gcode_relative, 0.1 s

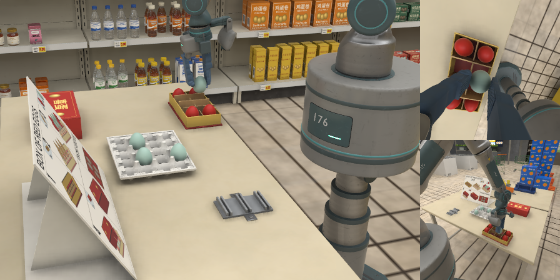R 269 -398 98, -12 5 -99, -91 38 13, 38. Base. Camera 1330 829 673, -60 -67 -43, -76 65 2

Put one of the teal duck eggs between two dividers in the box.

G91 G1 X-0.8 Y0.2 Z-3.1 A0.0 B0.0 C0.0 S31.9
